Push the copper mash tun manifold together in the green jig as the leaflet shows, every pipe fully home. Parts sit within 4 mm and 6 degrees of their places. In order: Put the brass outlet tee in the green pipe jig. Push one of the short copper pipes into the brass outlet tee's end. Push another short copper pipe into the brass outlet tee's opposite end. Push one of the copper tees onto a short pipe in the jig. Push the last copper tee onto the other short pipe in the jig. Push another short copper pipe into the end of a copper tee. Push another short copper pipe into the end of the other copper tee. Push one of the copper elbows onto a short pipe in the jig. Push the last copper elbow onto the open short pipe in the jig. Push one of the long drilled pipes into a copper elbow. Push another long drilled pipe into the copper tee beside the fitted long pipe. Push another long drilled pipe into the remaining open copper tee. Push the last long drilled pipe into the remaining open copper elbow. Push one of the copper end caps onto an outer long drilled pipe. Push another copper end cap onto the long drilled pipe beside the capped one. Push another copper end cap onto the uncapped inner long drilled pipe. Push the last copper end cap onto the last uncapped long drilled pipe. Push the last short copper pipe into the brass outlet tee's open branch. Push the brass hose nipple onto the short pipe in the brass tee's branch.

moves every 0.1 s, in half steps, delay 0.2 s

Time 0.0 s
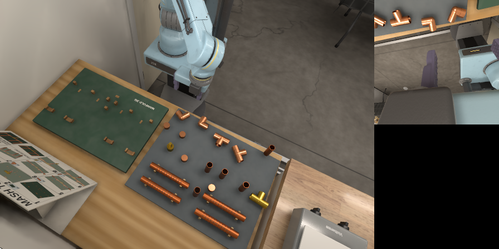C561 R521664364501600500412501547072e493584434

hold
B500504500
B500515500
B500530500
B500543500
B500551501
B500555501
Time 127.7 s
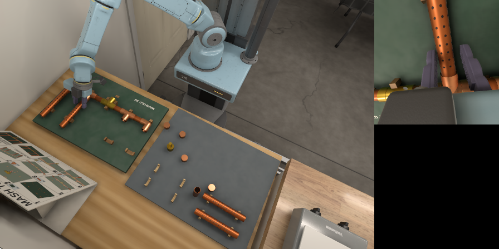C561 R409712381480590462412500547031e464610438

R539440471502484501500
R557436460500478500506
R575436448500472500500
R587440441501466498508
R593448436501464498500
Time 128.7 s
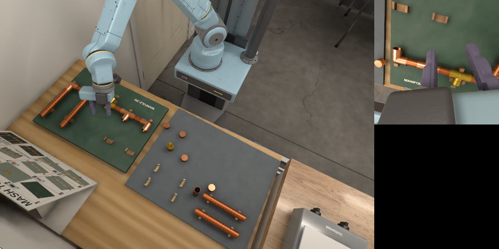C561 R449686354500591458400499498039e483594432

R608500429500464497500
R606500428500464500500
R607500431500464500500
R608500429500464500500
R605500429500464500500
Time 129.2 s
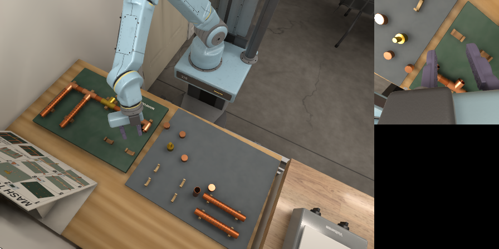C561 R479686334515591461407500464039e488596420

R605500429500464500500
R604504431500466500500
R607506431498466499500
R604510431498464499500
R602514434500464500500
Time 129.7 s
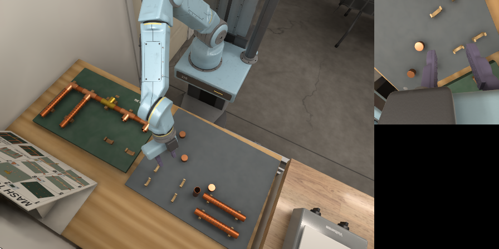C561 R508687315528591468424500435039e494603403

R598522436500468500500
R593528440500470500500
R573542451500476500500
R552554468500482500500
R526560484498490499500
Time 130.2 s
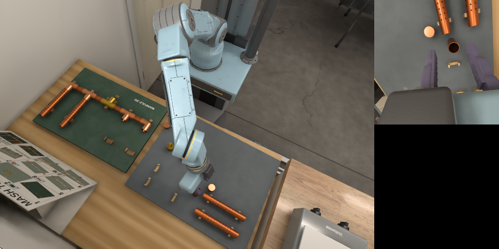C561 R533694298536591478447500415039e502617384

R509560494
R501546498
R502528501
R502514501
hold
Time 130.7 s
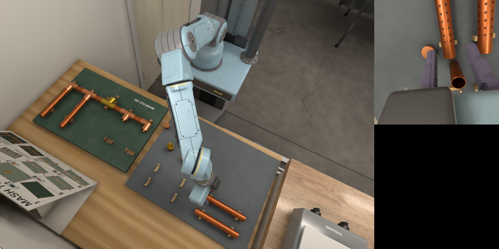C561 R537707296537590479451500413039e502625378

hold
hold
R505506496
R513512492
R524524487502502501500
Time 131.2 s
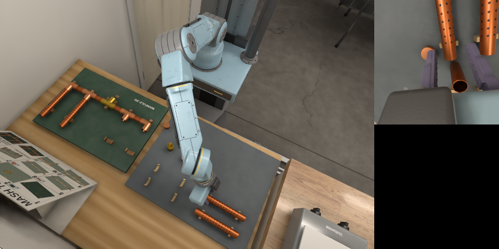C561 R537708296537590479451500413039e502626377

R527530485
R521530483500502500500
R507524486
R500514490
R499506494
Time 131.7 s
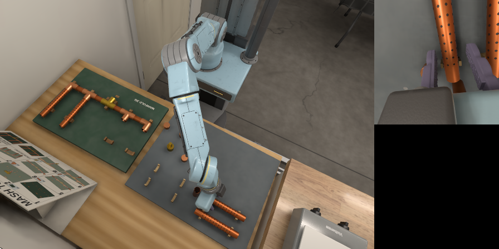C561 R542715292537591479449501414039e506632373

R500502497
hold
R500500500500500500460
hold
hold
